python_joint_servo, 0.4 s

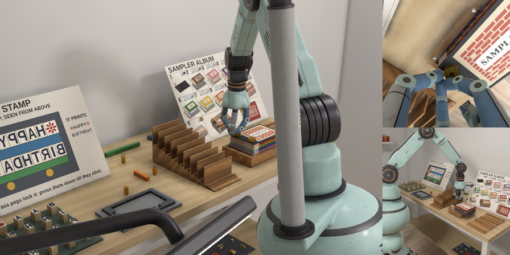R joints 41 32 104 9 38 135, 359 -322 95, 0 0 -100, -100 5 0, 4, tips 0 -13 145, -4 5 139, -10 -4 143. Torso joints 276. Base. Camera -510 1205 821, 52 -76 -38, -82 -57 1
arm.servo_j([0.709, 0.555, 1.819, 0.151, 0.669, 2.364])
arm.gripper.move(0.004)
arm.move_thumb(0.000, -0.013, 0.145)
arm.move_index(-0.004, 0.005, 0.139)
arm.move_middle(-0.010, -0.004, 0.143)
torso.move(0.276)
base.move(0.000, 0.000, 0.000)

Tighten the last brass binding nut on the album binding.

arm.servo_j([0.712, 0.562, 1.813, 0.154, 0.674, 2.648])
arm.gripper.move(0.002)
arm.move_thumb(0.000, -0.017, 0.147)
arm.move_index(0.005, 0.003, 0.147)
arm.move_middle(-0.004, 0.002, 0.146)
